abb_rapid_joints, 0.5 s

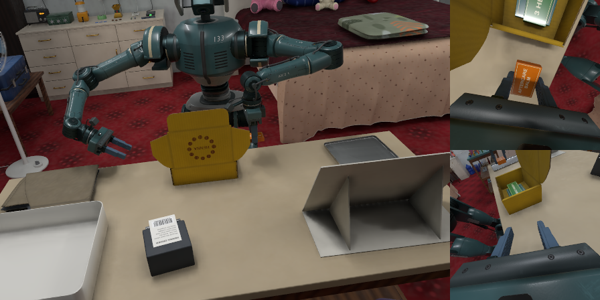R joints 47 67 -63 84 141 -69 -96, 444 -269 898, 2 88 -47, 100 -2 -1, 50. L joints 93 54 -101 123 87 -82 -8, 373 199 919, 0 0 -100, -97 -23 0, 44. Torso joints 387. Base. Camera 1601 301 1593, -85 -15 -51, -12 99 -8
T_ROB_R: MoveAbsJ [47.1,67.1,-63.1,83.8,141.2,-69.4,-95.8], vmax, fine, tool0;
T_ROB_R: g_MoveTo 50.4;
T_ROB_L: MoveAbsJ [92.9,54.0,-100.5,123.0,86.7,-82.3,-7.7], vmax, fine, tool0;
T_ROB_L: g_MoveTo 44.3;
Set_torso [387.4];
Set_base [0.0,0.0,0.0];

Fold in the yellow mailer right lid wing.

T_ROB_R: MoveAbsJ [51.1,61.9,-62.7,79.6,138.3,-71.1,-91.9], vmax, fine, tool0;
T_ROB_R: g_MoveTo 57.1;
T_ROB_L: MoveAbsJ [91.9,30.8,-98.8,110.2,88.5,-82.0,2.5], vmax, fine, tool0;
T_ROB_L: g_MoveTo 41.7;
Set_torso [385.5];
Set_base [0.0,-0.2,0.0];
